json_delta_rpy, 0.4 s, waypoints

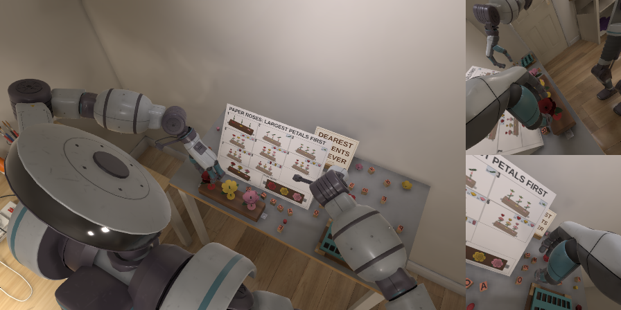R 598 -285 153, 0 0 -100, 99 -12 0, 45, tips 22 25 154, 34 90 155, 9 91 155. L 478 143 132, 1 -3 -100, 11 99 -3, 43, tips 21 -26 154, 33 -89 155, 9 -90 155. Base. Camera -5 -331 1200, 46 33 -82, 49 -87 -8

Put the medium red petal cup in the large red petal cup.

{"right": {"position": {"x": 0.0, "y": 0.2, "z": -0.2}, "thumb": {"thumb_x": -0.1, "thumb_y": 0.3, "thumb_z": 0.0}, "index": {"index_x": 0.0, "index_y": -0.1, "index_z": 0.0}, "middle": {"middle_x": 0.0, "middle_y": 0.0, "middle_z": 0.1}}, "left": {"position": {"x": 0.0, "y": 0.0, "z": 0.1}, "grip": 0.40, "thumb": {"thumb_x": 0.0, "thumb_y": 2.1, "thumb_z": 0.0}, "index": {"index_x": 0.0, "index_y": -2.2, "index_z": 0.0}, "middle": {"middle_x": 0.0, "middle_y": -2.0, "middle_z": 0.0}}, "base": {"forward": 0.0, "left": 0.1, "turn_left": 0.0}}
